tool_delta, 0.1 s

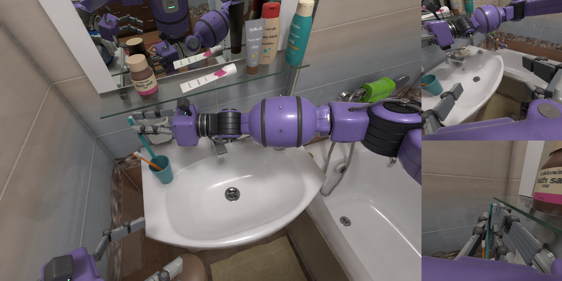R -233 382 388, -100 2 9, 9 16 98, 13. L -131 394 88, 72 42 56, 68 -25 -69, 128. Camera 1541, -7 76 64, 100 10 0

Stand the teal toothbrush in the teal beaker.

R490501496500500498487 L500500500
